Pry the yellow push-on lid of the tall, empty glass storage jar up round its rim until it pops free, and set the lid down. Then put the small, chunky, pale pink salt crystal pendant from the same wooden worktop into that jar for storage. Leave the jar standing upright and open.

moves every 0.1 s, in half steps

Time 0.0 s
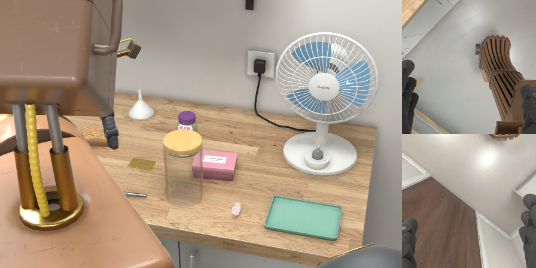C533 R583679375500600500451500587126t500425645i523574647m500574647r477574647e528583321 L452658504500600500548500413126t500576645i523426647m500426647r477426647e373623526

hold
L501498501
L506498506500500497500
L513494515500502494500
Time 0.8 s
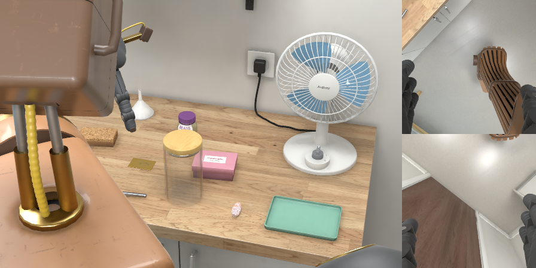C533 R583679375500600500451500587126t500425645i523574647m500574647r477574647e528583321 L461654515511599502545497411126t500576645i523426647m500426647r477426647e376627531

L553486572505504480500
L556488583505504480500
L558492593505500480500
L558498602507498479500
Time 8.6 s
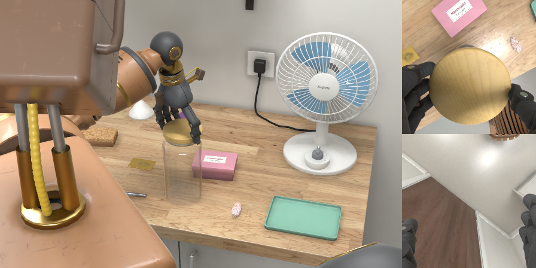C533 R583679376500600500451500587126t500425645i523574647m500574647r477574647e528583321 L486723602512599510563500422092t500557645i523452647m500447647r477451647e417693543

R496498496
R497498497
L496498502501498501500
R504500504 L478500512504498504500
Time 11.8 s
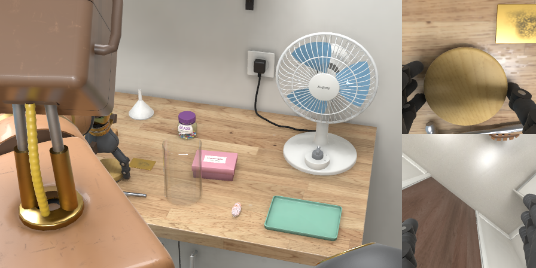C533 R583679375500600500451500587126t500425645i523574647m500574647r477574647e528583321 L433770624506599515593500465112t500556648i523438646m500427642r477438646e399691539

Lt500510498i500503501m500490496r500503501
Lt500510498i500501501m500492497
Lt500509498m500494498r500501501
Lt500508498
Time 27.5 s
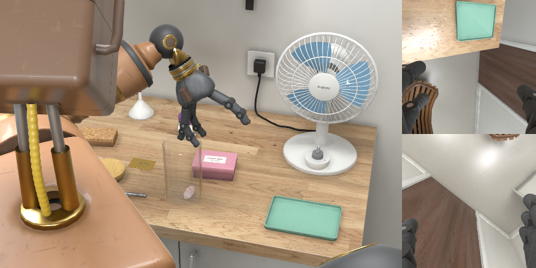C533 R583679376500600500451500587126t500425645i523574647m500574647r477574647e528583321 L508706575549585481579447470126t500571645i523440646m500395627r477440647e412689544

hold
L501500499
hold
L503500500
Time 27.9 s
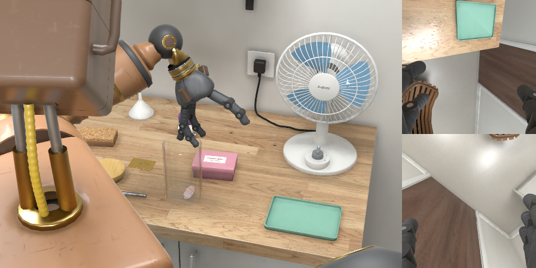C533 R583679375500600500451500587126t500425645i523574647m500574647r477574647e528584321 L508706575549585481579447470126t500571645i523440646m500395627r477440647e412689544

hold
hold
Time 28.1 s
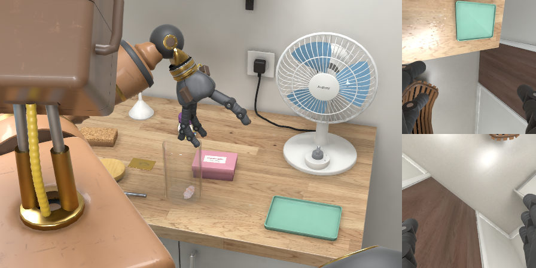C533 R583679375500600500451500587126t500425645i523574647m500574647r477574647e528584321 L509706575549585481579447470126t500571645i523440646m500395627r477440647e413690544

hold
hold
R499500501
hold
hold
hold
hold
hold
L500500500
hold
hold
hold
hold
hold
hold
hold
hold
hold
hold
hold
L499498499
hold
hold
hold
hold
hold
L497498500
hold
R499498499
L501500499
hold
hold
hold
hold
hold
hold
hold
hold
hold
hold
hold
hold
hold
hold
L497498500
L503500500
hold
hold
hold
hold
hold
hold
hold
hold
hold
hold
hold
hold
hold
hold
hold
R499500501
hold
hold
hold
hold
hold
hold
hold
hold
hold
hold
R499500499 L499498499
R501500501 L499498501
hold
hold
hold
hold
hold
L501500499
hold
hold
hold
hold
hold
hold
hold
hold
hold
hold
hold
hold
L499498499
hold
L501498499
R503500500
L503500500
hold
hold
hold
hold
L497500500
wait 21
L499498499
hold
L500500500
hold
hold
hold
hold
hold
hold
hold
hold
hold
hold
hold
hold
L497498500
done
